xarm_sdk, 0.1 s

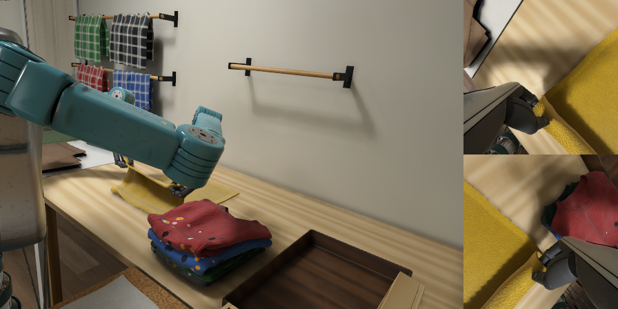R 470 -123 98, -22 74 -63, -8 -66 -75, 0, tips 15 41 123, 21 55 125, 4 54 123. L 451 115 103, -3 -78 -63, 23 -62 75, 0, tips 15 -42 123, 21 -56 125, 4 -55 123. Base. Camera -33 -836 462, 68 67 -28, 72 -69 8
right.set_servo_cartesian([469.9, -123.2, 97.6, -130.0, 12.0, 6.9])
right.set_gripper_position(0)
right.move_thumb(15.2, 40.8, 123.2)
right.move_index(21.2, 54.6, 125.2)
right.move_middle(4.0, 53.8, 123.3)
left.set_servo_cartesian([450.8, 114.7, 102.8, 130.0, 11.7, 7.1])
left.set_gripper_position(0)
left.move_thumb(15.1, -42.0, 123.3)
left.move_index(20.6, -56.2, 125.2)
left.move_middle(3.8, -55.2, 123.4)
base.move(0.0, 0.0, 0.0)

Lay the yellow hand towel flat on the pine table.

right.set_servo_cartesian([476.8, -122.2, 89.4, -130.2, 15.0, 6.8])
right.move_thumb(16.7, 55.8, 117.3)
right.move_index(20.1, 42.7, 120.0)
right.move_middle(4.1, 51.8, 122.3)
left.set_servo_cartesian([457.7, 115.7, 93.2, 130.0, 15.1, 7.1])
left.move_thumb(17.4, -55.9, 117.9)
left.move_index(19.9, -43.5, 120.3)
left.move_middle(4.0, -53.6, 122.6)
base.move(-0.2, 0.0, 0.0)
